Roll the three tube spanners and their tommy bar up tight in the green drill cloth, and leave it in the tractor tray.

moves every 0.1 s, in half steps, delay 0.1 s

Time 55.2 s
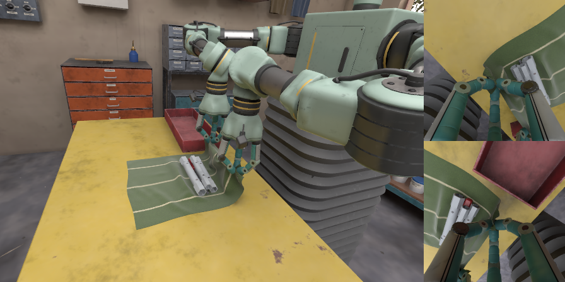C525 R505573412500600500594500535001t500490644i507504643m493503642e488501479 L521573370500600500406500465002t500511643i507496642m492496642e555516309

R399504464 L407508465
R412518468 L421520470
R426530473 L435530474
R443542480 L448540481
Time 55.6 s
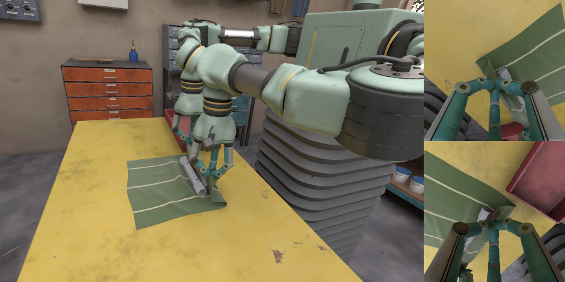C525 R489573406501600500594500535001t500490644i507504643m493503642e488500475 L506573364501600500406501465002t500511643i507496642m492496642e552513312

R453546484 L457542485
R470534491 L471532489
R483518496
hold
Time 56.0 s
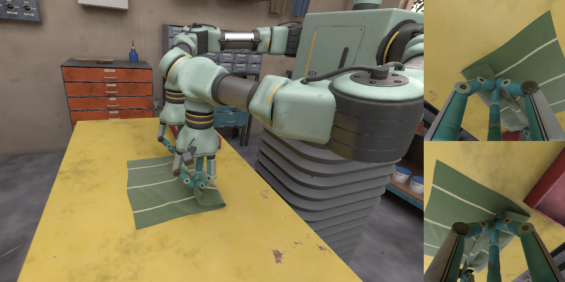C525 R480580403501600500594499535001t500490644i507504643m493503642e489505471 L498580361501600500406501465002t500511643i507496642m492496642e550516314

hold
hold
R500498500t500510495 L500498500m513506493
R497498498t500503498i495497497m505498497 L497498498t500498499i496503498m505502497
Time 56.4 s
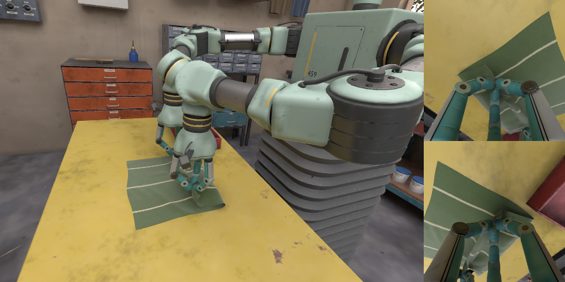C525 R479581402500600500594500535001t500490644i507504643m493503642e489505471 L497581361500600500406500465002t500511643i507496642m492496642e550517315

R494498498t500489501i509506502m491506502 L494500498t500511502i510495503m491494502
R492498497t500479503i519511504m481512504 L492498497t500520503i519489504m482488504
R482494495t500479503i521512504m479513504 L482494495t500521503i521488504m480487504
R472490491m486509503 L471490489t500512501i514492502m486492502
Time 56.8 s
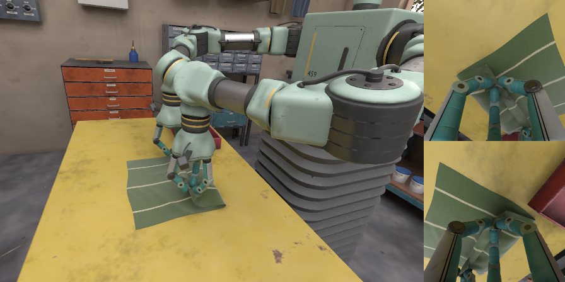C525 R478581402500600500594500535018t500480645i514508644m486508644e489505470 L496581360500600500406500465020t500521645i514492644m485492644e550517315

R460486487i506504501m494504501 L458486483m494497501
R450486485t500499500 L449484479
R435486484 L434484469
R418486484 L421484460
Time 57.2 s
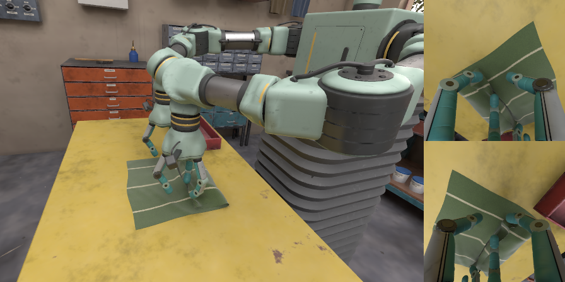C525 R473580400500600500594500535048t500468647i528516647m473516647e489504467 L490580358500600500406500465048t500532646i528484646m472484647e547515317

R404486487i500499500 L409486449
R402486490 L410488447
R427488493 L434490459
L464492478
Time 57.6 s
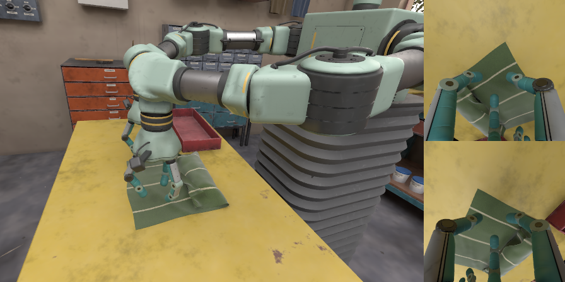C525 R459578398501600500594499535048t500468647i528516647m472516647e490504460 L476578351501600500406501465048t500532646i528484647m472484647e542512324

hold
hold
R503496502
hold
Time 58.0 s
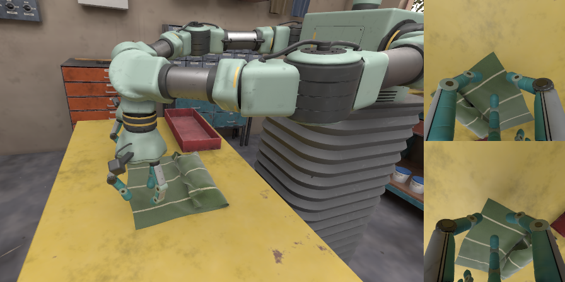C525 R453577397500600500594500535048t500468647i528516647m472516647e490503456 L472577348500600500406500465048t500532646i528484647m472484647e539511328

hold
R504514498 L513514502
R508530496 L523528502
R512544494 L525544503
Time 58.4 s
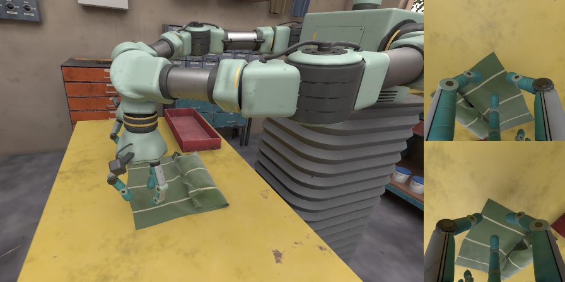C525 R453578397500600500594500535048t500468647i528516647m472516647e490504456 L472578348500600500406500465048t500532646i528484646m472484647e539511328

R513548495 L519548501
R513548495 L509550501
R512546494 L504546501
R509534497 L502532501
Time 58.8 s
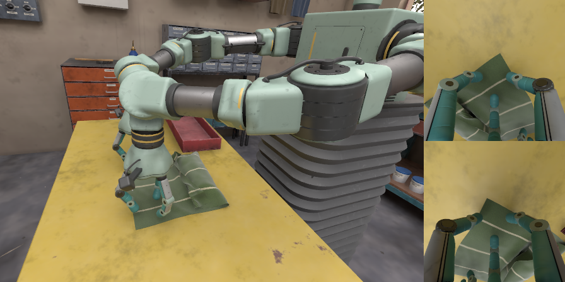C525 R455586396500600500594500535048t500468647i528516647m472516647e491508455 L475586348500600500406500465048t500532646i528484647m472484647e541516326

hold
L504510501i499500500m501501500
Ri499501500 Lt500497500i495502499m505503499
R503510500 Lt500493498i490504497m510505497
